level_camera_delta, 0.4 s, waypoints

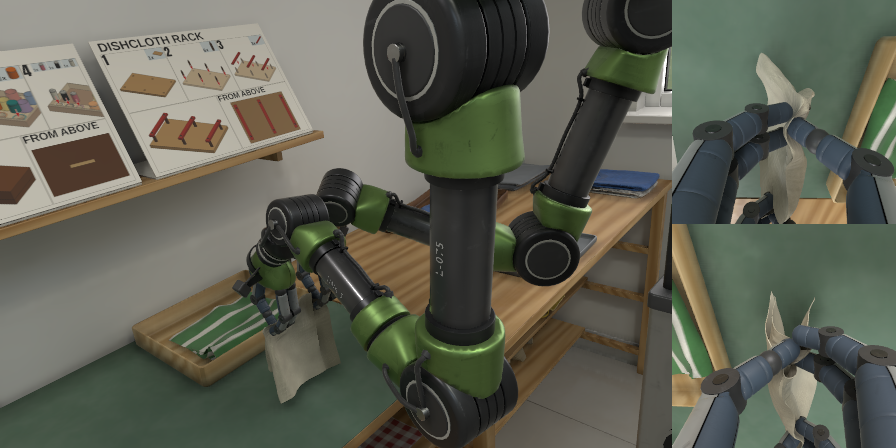R -97 479 902, -8 99 8, 73 11 -68, 0, tips 0 4 143, 12 15 144, -12 13 147. L -164 481 815, -8 99 7, -76 -11 64, 0, tips 0 11 142, 12 -2 144, -12 -1 145. Base. Camera 635, -4 35 94, 99 12 0

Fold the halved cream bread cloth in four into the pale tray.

R490463512509499510500t500511494i500500499m500483493 L491465512508499510500t500490496i500507497m500510495 B500500500
